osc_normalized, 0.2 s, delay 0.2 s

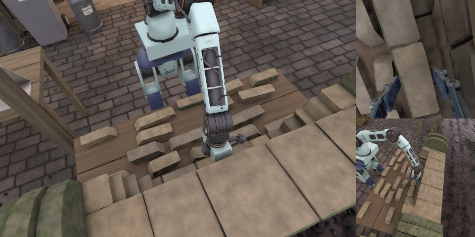R 631 -19 135, 1 1 -100, 100 0 1, 72. Base. Camera 918 -203 919, -57 13 -81, 36 93 -10

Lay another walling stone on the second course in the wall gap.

[0.001, 0.000, 0.074, 0.000, 0.000, 0.000, -0.04, 0.000, 0.000, 0.000]
